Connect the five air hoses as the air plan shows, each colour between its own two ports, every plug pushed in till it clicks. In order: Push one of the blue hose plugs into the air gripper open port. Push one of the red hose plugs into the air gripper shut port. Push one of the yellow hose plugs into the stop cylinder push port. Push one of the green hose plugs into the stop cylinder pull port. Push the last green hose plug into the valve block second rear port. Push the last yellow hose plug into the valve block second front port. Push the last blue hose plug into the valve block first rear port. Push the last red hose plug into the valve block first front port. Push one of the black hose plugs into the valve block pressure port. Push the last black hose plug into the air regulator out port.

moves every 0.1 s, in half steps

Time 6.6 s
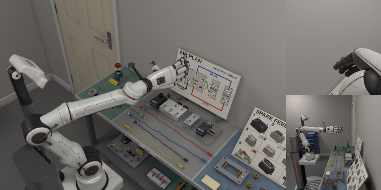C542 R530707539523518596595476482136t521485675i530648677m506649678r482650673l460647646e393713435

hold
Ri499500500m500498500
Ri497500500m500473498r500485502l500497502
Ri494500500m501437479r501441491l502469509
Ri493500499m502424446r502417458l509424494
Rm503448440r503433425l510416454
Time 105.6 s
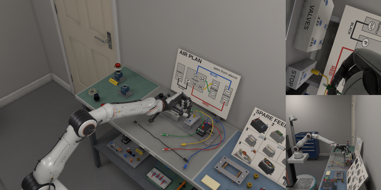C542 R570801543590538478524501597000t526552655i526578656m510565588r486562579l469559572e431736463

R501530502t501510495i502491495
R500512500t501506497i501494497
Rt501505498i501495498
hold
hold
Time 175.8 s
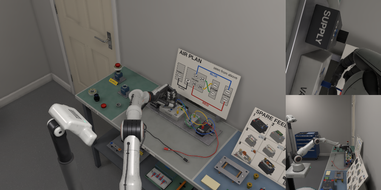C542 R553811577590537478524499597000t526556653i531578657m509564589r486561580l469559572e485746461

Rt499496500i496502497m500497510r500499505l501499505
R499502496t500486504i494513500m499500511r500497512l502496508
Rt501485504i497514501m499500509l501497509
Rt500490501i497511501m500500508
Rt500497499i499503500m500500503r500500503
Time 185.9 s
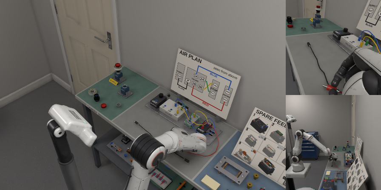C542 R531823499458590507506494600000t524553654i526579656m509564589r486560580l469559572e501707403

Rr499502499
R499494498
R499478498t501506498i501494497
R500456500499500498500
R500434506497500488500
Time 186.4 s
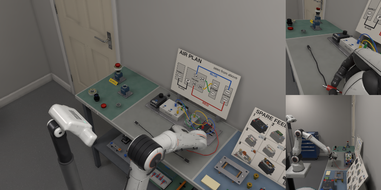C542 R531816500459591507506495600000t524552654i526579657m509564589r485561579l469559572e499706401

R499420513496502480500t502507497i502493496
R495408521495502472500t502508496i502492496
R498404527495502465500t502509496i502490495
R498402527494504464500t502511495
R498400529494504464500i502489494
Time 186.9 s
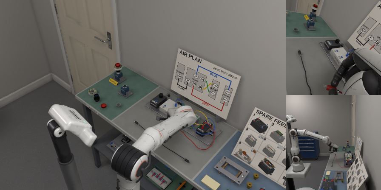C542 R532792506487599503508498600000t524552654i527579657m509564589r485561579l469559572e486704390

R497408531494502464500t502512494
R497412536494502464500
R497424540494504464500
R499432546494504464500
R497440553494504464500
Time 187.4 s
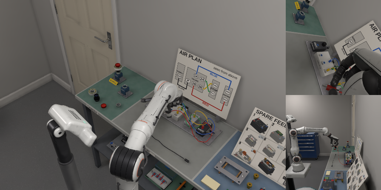C542 R533770517521598496512501599000t524553654i528579657m509564589r485561579l469559572e484703388

R498448555494502464500
R498456559496502463500
R499462563496504463500
R498466565494504464500
R499470569493502462500
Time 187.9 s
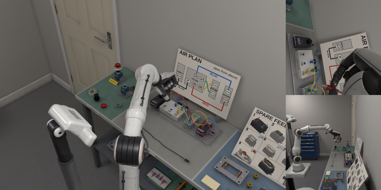C542 R534757536554583489517502599000t524553654i528579657m509564589r485561579l469559572e486706407

R500476571493502462500
R500480571495502461500
R500484571496502463500
R503486572494502464500
R505496571493504462500
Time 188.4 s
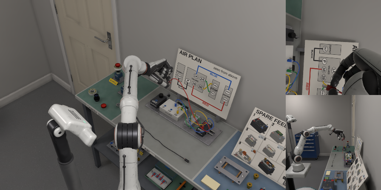C542 R536751554576563483520501598000t524552654i528579657m509564589r485561579l469559572e483714426

R506508569493504462500
R508530570493502462500
R512552564494502464500
R516580541494502474500
R517600517497500486500
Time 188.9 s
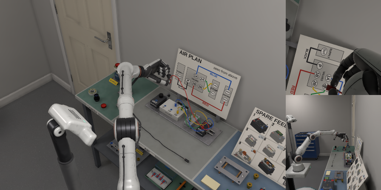C542 R539763570589539477525500597000t524552654i528579657m509564589r485561579l469559572e480729448

R519606499
R517606493499498496500
R514606492
R512604493
R508598493t503512495
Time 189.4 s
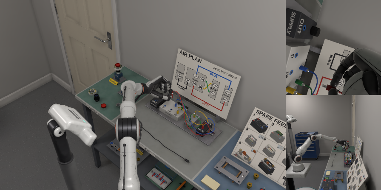C542 R543792569590537478524500597000t524552654i528579657m509564589r485561579l469559572e481733451

R504582494
R502564495
R501542497
R500522496
Rt503508496i500492496
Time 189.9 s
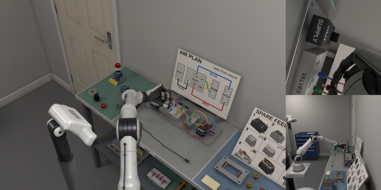C542 R543805569590537478524500597000t524553655i528579657m509564589r485561579l469559572e481737455

R501496497t502505497i499495497
hold
hold
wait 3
R500496496
hold
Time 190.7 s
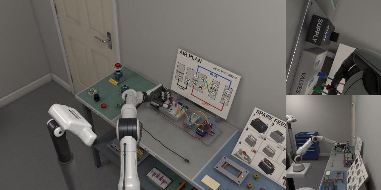C542 R544805569590537478524500597000t525552655i526579657m509564589r485561579l469559572e481737455

hold
hold
R499510498
R499524496
R500526496
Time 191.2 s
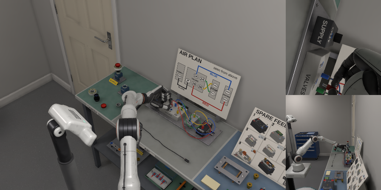C542 R543809569590537478524501597000t525552655i526579657m509564589r485561579l469559572e481738455

R501516497
R501510497
R499508498
R499506498
R499504498
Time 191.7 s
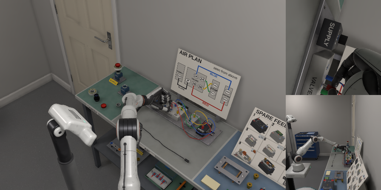C542 R543812569590537478524501597000t525552655i526579657m509564589r485561579l469559572e481740457

R500504496
R500502496
R499500498
R499500498
R497502499
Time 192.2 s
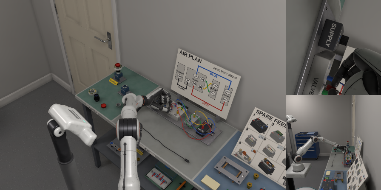C542 R543813569590537478524500597000t525552655i526579657m509564589r485561579l469559572e481740457

hold
R499504498t501506497
R501506497t501507497i501493497
R501506497t501509496i501492496
R500506496i502491495
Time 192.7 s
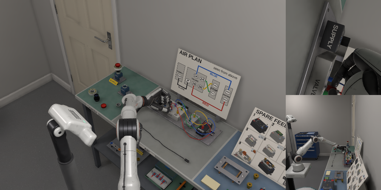C542 R543814569590537478524500597000t524552654i526579657m509564589r485561579l469559572e481741457

Rt502511495i502490495
Rt502512494i502489494
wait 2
R500500496t501506497i501494497
R500498496t501500500i500499500
Rt500499500i500501500
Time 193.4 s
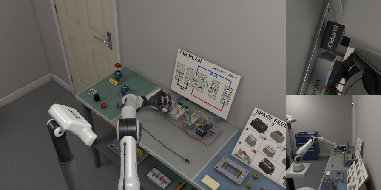C542 R543814569590537478524500597000t524552655i526579657m509564589r485561579l469559572e481741457

Rt500498500i500502500
Rt500497500i500503500
R503494497t500497500i500503500
R507484497t500497500i499505500m500498506r500498505l501498504
R509474496m500499508
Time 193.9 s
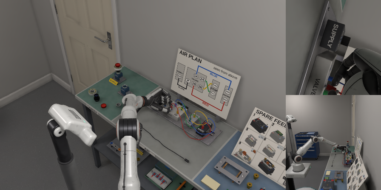C542 R544813569590537478524501597004t524548655i526584657m509563590r485560581l469559573e481740457

R507480495m500499508r500497509l501497508
Rm499500509r500499506l500499505
Rm500500503r500500505l501499503
Rt500504500i500497500m500500506r500499505l501499505
Rt501506500i501494500
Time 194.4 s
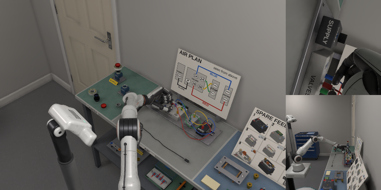C542 R545811569590537478524501597005t524548655i525586657m509562601r486558591l469555582e482739456

Rt500505500
Rt500503500i501494499r500500501
Rt500497500i501494500
Rt500501498i500497498
Rt501508496i501492495m500500497r500501497l501501497
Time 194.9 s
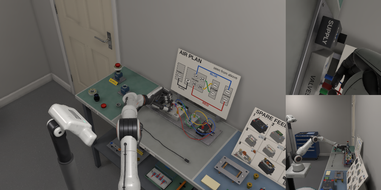C542 R544811569590537478524500597000t524550655i526579657m509562605r486557594l470555585e482739456

Rt502515493i502488492m500500495r500500496l501501496
Rt502516492i503486491r500500496
R500502496t502517492i503483490m500500495r500500496l501501496
R500508494m500500496r500500496
R499514492i502483491m500500496r500501496l501501497
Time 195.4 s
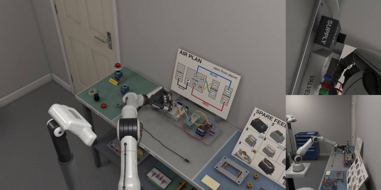C542 R545810569590537478524499597000t526554654i531579656m509562597r486557587l470557579e482739456

R498522490t501517491i498482490m500500496r500501496l500501497
R498524490m500500496r500501496l500501497
R500524489m500500496r500501496l500501497
R500522489t502517491i502481490m500501496r500501497l500501497
hold
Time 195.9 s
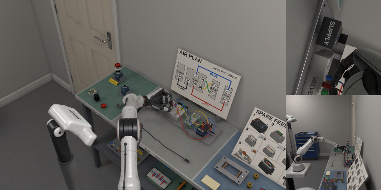C542 R544812569590537478524499597000t524555654i527578656m509562591r486559581l469558574e482739457

R499514492m500502498r499502498l500501498
R502504493
R502496495
R500488496
R500488496
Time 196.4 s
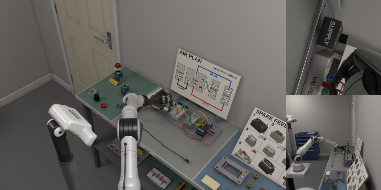C542 R544812569590537478524500597000t525555654i526577656m509564589r485560580l469560572e482739456

hold
hold
R500496496
Rt502518490i504482489r500501499
hold
hold
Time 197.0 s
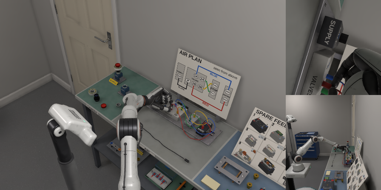C542 R545812569590537478524500597000t525555654i526577656m509564589r486561579l469560572e482739456

R501498497
hold
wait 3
Rt501515492i503485492m500499502r500500501l501499502
Rt500503497i501497496m500501505r500499502
Rt500491502i499510500m499498512r500497508l501498506
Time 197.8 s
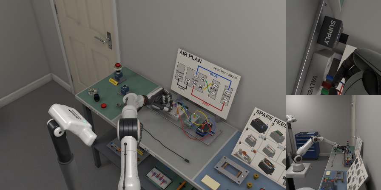C542 R545812569590537478524500597000t525555654i526577656m509564591r486560581l469559573e482739457

Rt499488501i498513501m499498513r500497512l501497510
R499496496t499487501i498514501r500498510
Rt499494499i499506500m500500504r500499506l500499506
Ri500501500m500500502
Rt500501500r500500501
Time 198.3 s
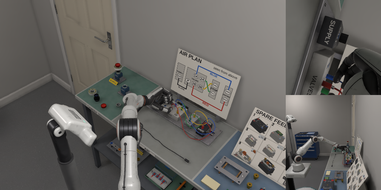C542 R545812569590537478524500597014t524541654i525592656m509562605r486557593l469556584e482739456

R489490500l501500500
R474478504
R460464507
R456456509
R451456507505500507500
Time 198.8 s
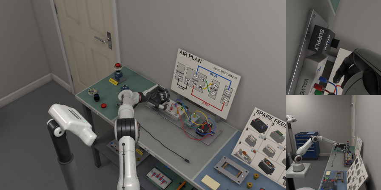C542 R537805571590537478524500597013t524542655i525592657m509562605r486557594l470556584e478739456

R450466498509500516500
R456486492512500525500
R466508485516500530500
R476522482518502534500
R477524479518504534500
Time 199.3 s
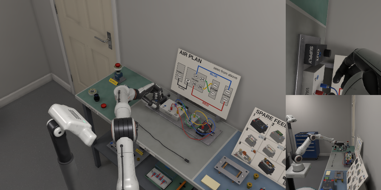C542 R525805569579559484524494597013t524542655i525592657m509562605r486557594l470556584e477731449

R476522477518504534500
R473518476518504534500
R471514477518506534500
R471514477516508535500
R469512476516508535500
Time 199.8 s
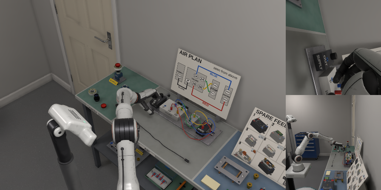C542 R516812564557582493532486594013t524542655i525592657m509562605r486557594l470556584e479723440

R469510476515508533500
R468508474515510533500
R468506474515510533500
R468502474515510533500
R469502476513510533500
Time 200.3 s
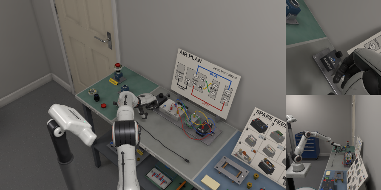C542 R506816559529596503545483588013t524542655i525592657m509562605r486557594l470556584e480716431

R469500476513512533500
R468498474513512533500
R468496474513512533500
R471494475513514532500
R473492476513514532500
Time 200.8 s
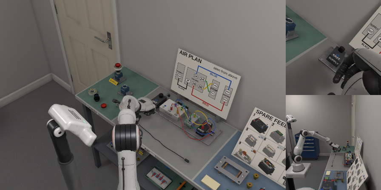C542 R495816554500599515559488580013t524542655i525592657m509562605r486557594l470556584e482711422

R475490475513514532500
R475490475513514532500
R475492475513514532500
R479512478511512528500
R484538483508508520500
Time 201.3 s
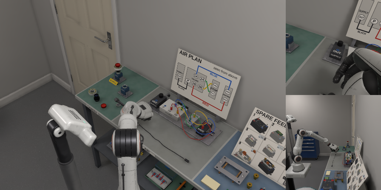C542 R487815549476593529571497570013t524542655i525592657m509562605r486557594l470556584e483708413

R489552489503506514500
R496548495
R501530497
hold
hold
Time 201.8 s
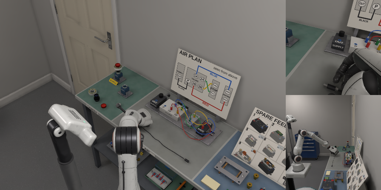C542 R485825548471590531573500568013t524542655i525592657m509562605r486557594l470556584e483709417

hold
R499498498
R500500500
R503504501
R504506505
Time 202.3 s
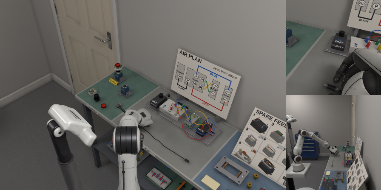C542 R485825548471591531573500568013t524542655i525592657m509562605r486557594l470556584e483710418

R504506505502500499500
R504506505
R505508502
R505508502
R504508500
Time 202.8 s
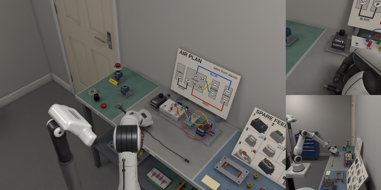C542 R487828550471590531573500568013t524542655i525592657m509562605r486557594l470556584e483711420

R504506500
R504506500
R505506502
R505506502
R503506503
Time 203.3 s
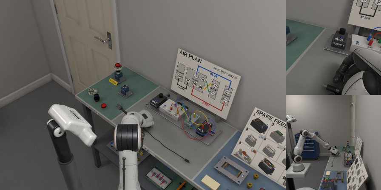C542 R488831551471590531573500568013t524542655i525592657m509562605r486557594l470556584e483712422

R503506501
R504508500
R501498497
R499496496
hold
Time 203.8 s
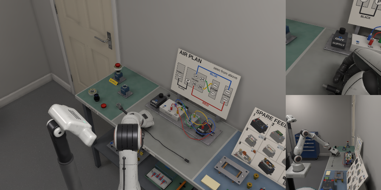C542 R488831551471590531573500568013t524542655i525591657m509562605r486557594l470556584e483712423

hold
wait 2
R501500497t500502500i500497500
R501502497t500504500i500495500
Ri500495500
Rt500503500i501495500
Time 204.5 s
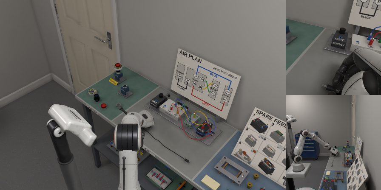C542 R488831551471590532573500568007t525546655i525587657m509561605r486557594l470556584e483712423

Rt500502500i501495500
Rt500502500i501495500
Rt499503500i500495500
Rt499503500i500495500
Rt499504500i500495500
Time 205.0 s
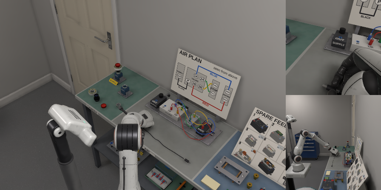C542 R488831551471590531573500568000t525549654i526580657m509562605r486557594l470556584e483712423

Rt500499500i499500500
Rt500501499i500498498m500500499r500500499
Rt500504498i501495497m500500496r500500496l500500497
Rt500507498i501493497m500500495l501500496
Rm500500495r500500496l501501496
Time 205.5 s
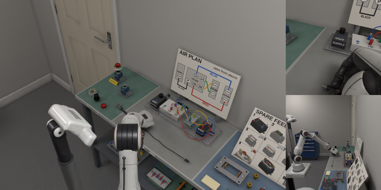C542 R488831551471590531573500568000t525550654i526578656m509562601r486557590l470556581e483712423

Rt500507498i501494498m500500495r500500496l501501496
R501488497t501512495i502490495m500500496r500500496
R501468497t502515493i503486492m500500496r500501496l500501497
R511446489498500494500t502513494i502488493m500500496r500501496l500501497
R524434473493498488500t502512495i502489494m500500496r500501496l500501497
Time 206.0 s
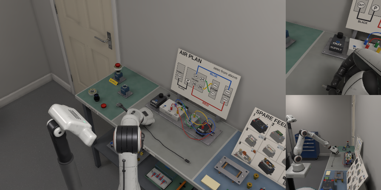C542 R490823549474592530573498568000t525551654i526577656m509562594r486557584l470558576e483710419

R537432457487494484500t501514494i502487494m500501496r499501496l500501497
R547430449485492478500t502516493i503486493m500501497
R553428444484492476500t502516492i503485492m500502498r499502498l500501498
R554430442481492475500m500501498
R553430443481492473500i502485491r500502499
